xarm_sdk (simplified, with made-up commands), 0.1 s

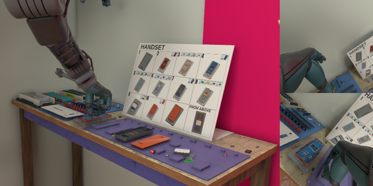R 220 -200 32, 3 1 -100, 99 16 3, 0, tips 18 36 106, 19 54 108, 7 45 63, -10 43 56. L 340 -21 446, 0 0 -100, -100 0 0, 96, tips 15 12 123, 21 -106 124, 4 -106 125, -13 -107 122. Base. Camera -343 -997 296, 68 71 -18, 73 -69 2
right.set_servo_cartesian([220.2, -200.4, 32.5, 178.5, -0.1, 99.1])
right.set_gripper_position(0)
right.move_thumb(17.8, 36.4, 106.4)
right.move_index(18.7, 54.1, 108.3)
right.move_middle(6.6, 45.2, 62.7)
right.move_ring(-10.0, 42.9, 55.7)
left.set_servo_cartesian([339.8, -21.2, 445.5, -180.0, 0.0, -90.0])
left.set_gripper_position(850)
left.move_thumb(15.1, 12.0, 123.1)
left.move_index(21.1, -105.7, 124.2)
left.move_middle(4.0, -106.3, 125.3)
left.move_ring(-12.5, -106.9, 121.6)
base.move(0.0, 0.0, 0.0)

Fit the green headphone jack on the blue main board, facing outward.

right.set_servo_cartesian([237.1, -183.5, 34.5, 179.4, -0.7, 114.1])
right.move_thumb(18.5, 41.2, 104.1)
right.move_index(19.8, 50.3, 106.5)
right.move_middle(6.6, 44.3, 63.2)
right.move_ring(-10.0, 42.9, 55.6)
left.set_servo_cartesian([340.0, -20.8, 445.4, -180.0, 0.1, -90.0])
base.move(-0.2, 0.0, 0.0)
